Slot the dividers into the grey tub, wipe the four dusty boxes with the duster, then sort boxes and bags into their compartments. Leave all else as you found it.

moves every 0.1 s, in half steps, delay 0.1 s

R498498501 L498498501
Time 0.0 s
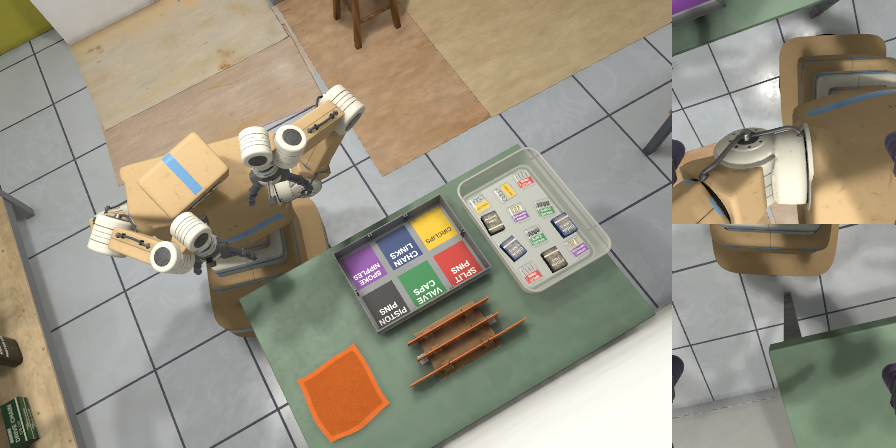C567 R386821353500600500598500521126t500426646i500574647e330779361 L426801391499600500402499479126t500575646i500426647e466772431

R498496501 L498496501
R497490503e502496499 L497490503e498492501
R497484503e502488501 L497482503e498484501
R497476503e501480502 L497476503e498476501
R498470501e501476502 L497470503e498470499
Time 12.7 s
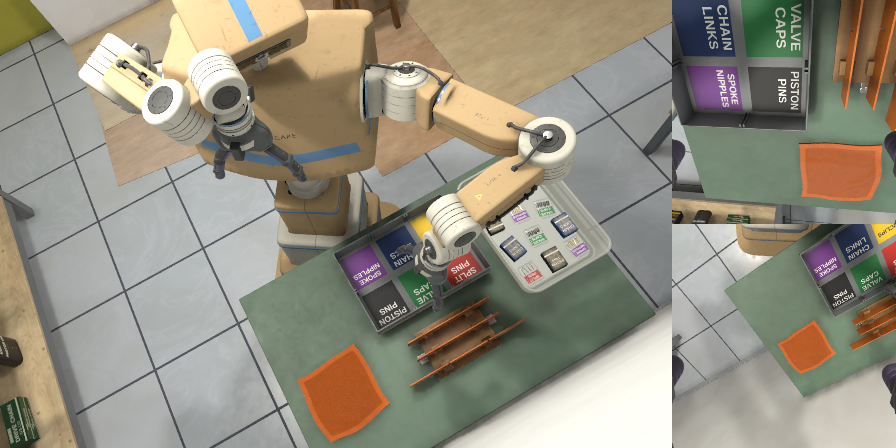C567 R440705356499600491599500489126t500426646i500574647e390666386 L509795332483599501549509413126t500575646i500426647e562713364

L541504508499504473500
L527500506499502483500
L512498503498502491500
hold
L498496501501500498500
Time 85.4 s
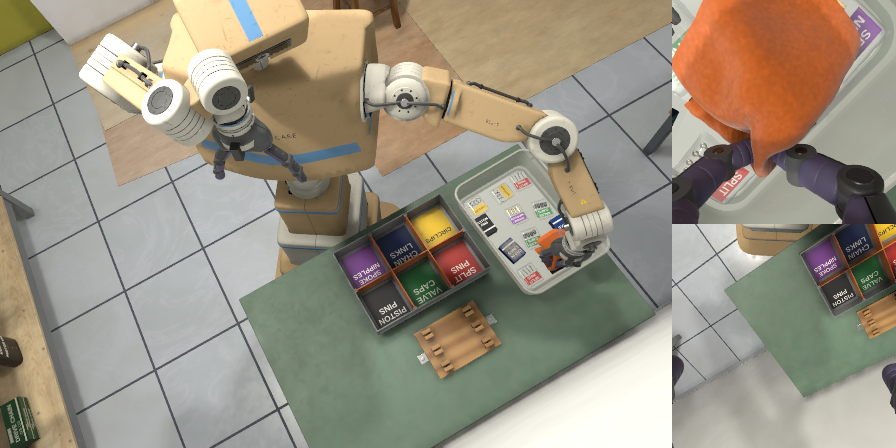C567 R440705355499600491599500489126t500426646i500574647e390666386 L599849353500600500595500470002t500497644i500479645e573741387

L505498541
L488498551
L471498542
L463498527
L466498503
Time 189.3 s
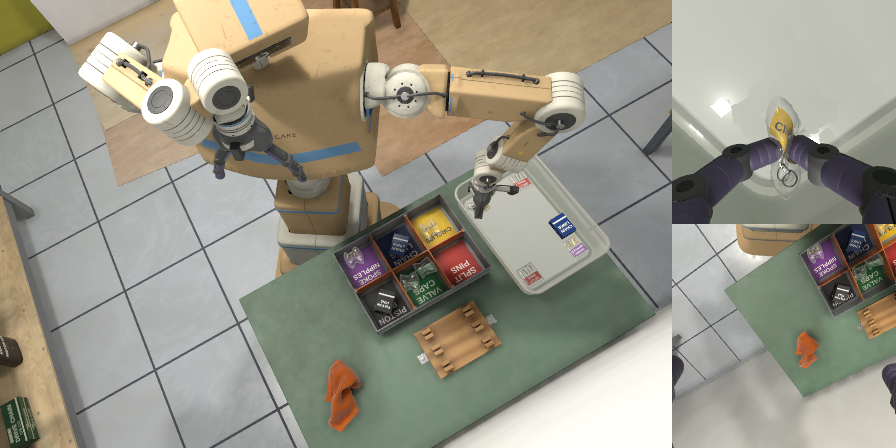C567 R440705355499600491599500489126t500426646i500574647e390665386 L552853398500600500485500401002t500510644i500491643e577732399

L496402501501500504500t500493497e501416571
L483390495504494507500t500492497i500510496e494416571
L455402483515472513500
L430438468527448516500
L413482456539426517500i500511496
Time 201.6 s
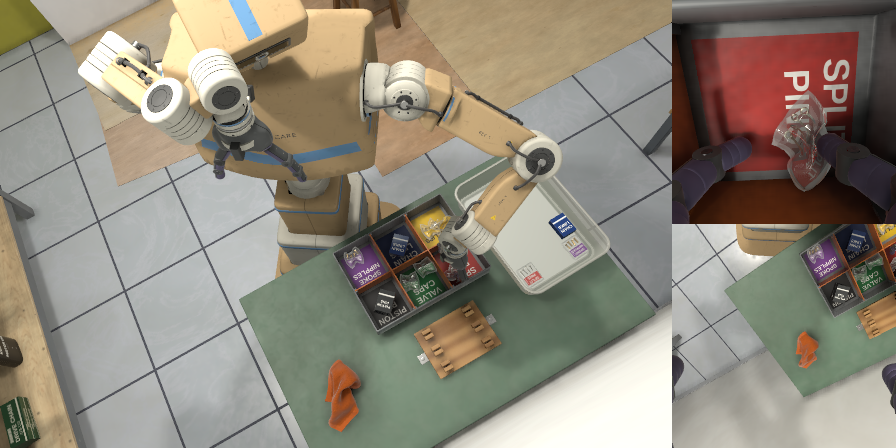C567 R440705356499600491599500489126t500426646i500574647e390665387 L531854356500600500546500411046t500531646i500469647e567753382

hold
Lt500503501
L500496500t500501501
L500494500t500500501i500501500
L500492500t500499500
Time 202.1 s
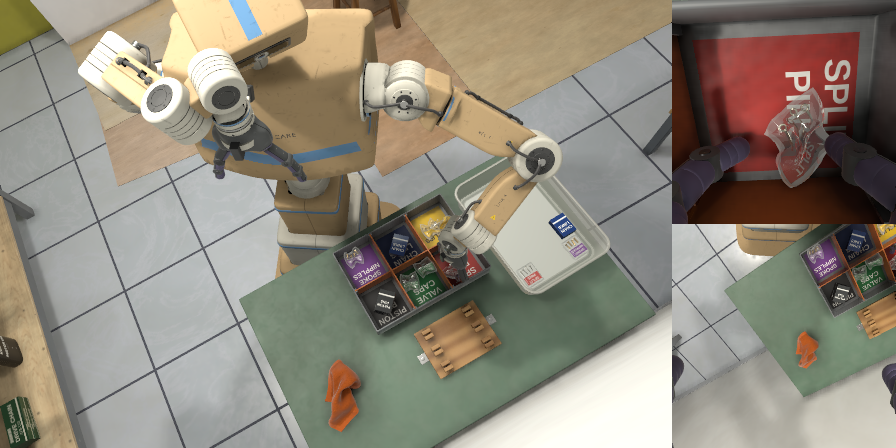C567 R440705356499600491599500489126t500426646i500574647e390665387 L531854356500600499546499411048t500535646i500470647e567752382

L498480501t500498500
L497468503t500498500
L497458503t500497500
L499458502t500497500
L499472502
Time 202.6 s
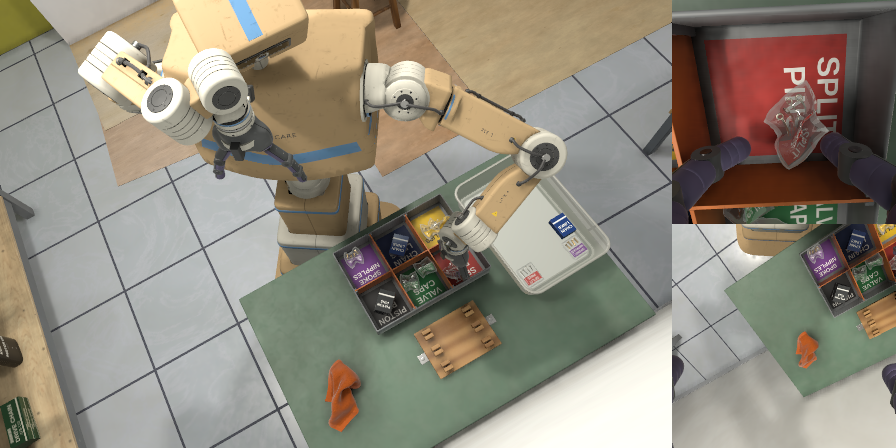C567 R440705356499600491599500489126t500426646i500574647e390665387 L531848356500600499546499411045t500532646i500470647e569750382

hold
L498496501
hold
L497492503t500507500i500493500
L497470503t500511500i500489500
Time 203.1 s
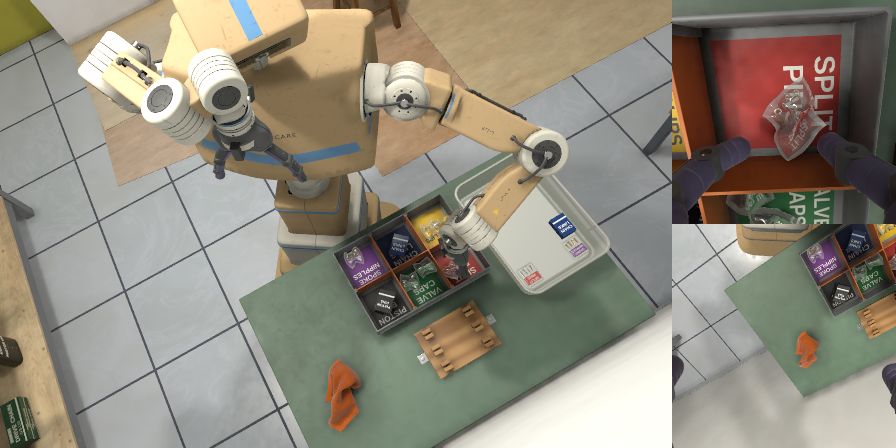C567 R440705355499600491599500489126t500426646i500574647e390665387 L531845356500600500546500411044t500530646i500470647e569748382

L504446501500498500500
L528428497499488502500
L557428496497474503500i500497500
L592450491494460507500t500501500
L614478487491450508500
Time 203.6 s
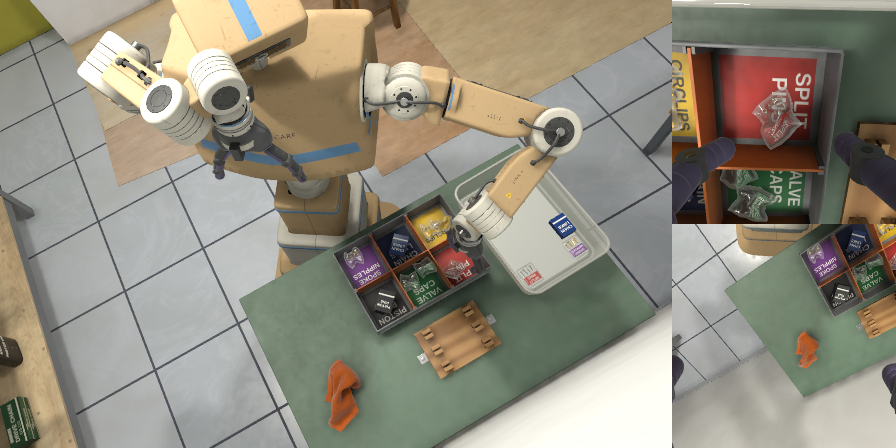C567 R440705355499600491599500489126t500426646i500574647e390665387 L539831355499600498557499418065t500541646i500460647e574738387

L629490485491446508500
L632492483490444507500
L623502483490440507500
L610520488490442506500
L583548492493462504500
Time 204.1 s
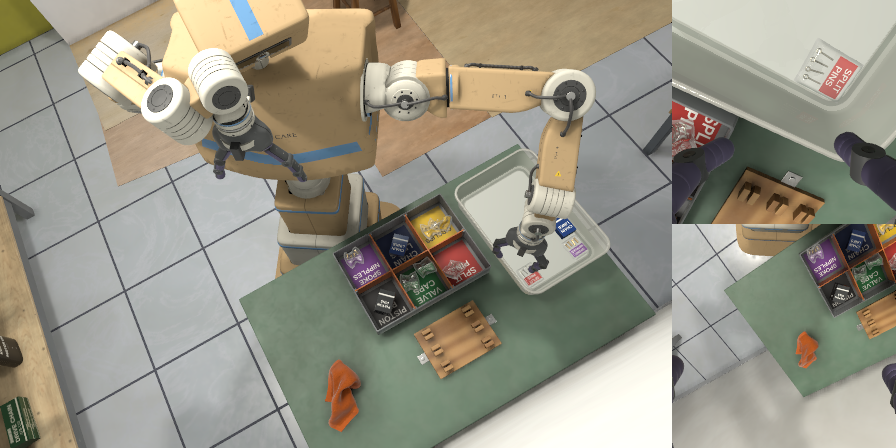C567 R440705356499600491599500489126t500426646i500574647e390665387 L571831350494599489590500456066t500541646i500459647e577723397

L551570496496486501500
L523572498
L506556502
L496530505
hold
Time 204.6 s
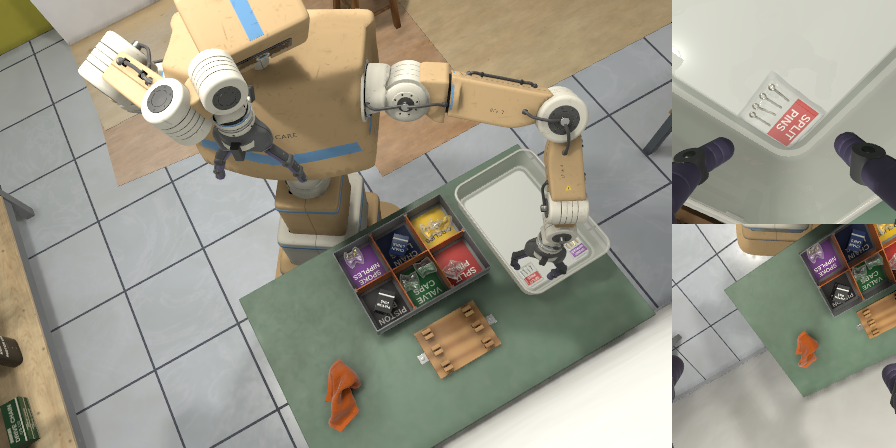C567 R440705355499600491599500489126t500426646i500574647e390665387 L581847348494599486594501466066t500541646i500459647e576733394

L495498503
hold
L498502501t500493500i500507500
L499518504t500488500i500512500
L498534506t500488500i500512500
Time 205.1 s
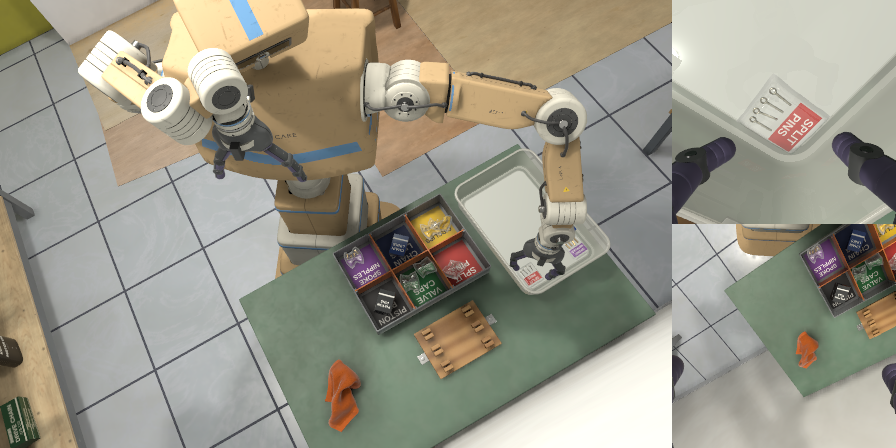C567 R440705356499600491599500489126t500426646i500574647e390665387 L581848348495599486594500466059t500538646i500462647e576734393

L496532505501502498500t500488500i500512500
L497522503t500487500i500512500
L498508501t500487500i500512500
Lt500487500i500512500
Lt500496499i500511500
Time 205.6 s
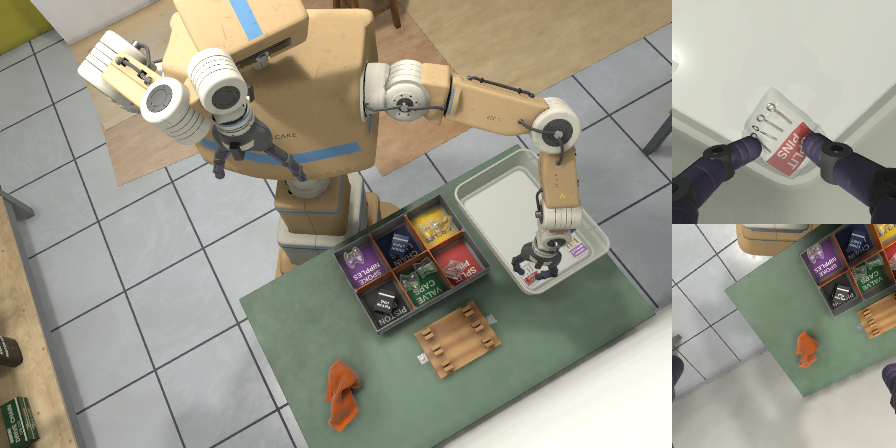C567 R440705356499600490599500489126t500426646i500574647e390665387 L581854349495599486594499465024t500519647i500479647e574739391

Lt500493497i500508497
Lt500489496i500514495
Lt500486495i500517493
hold
L497498503
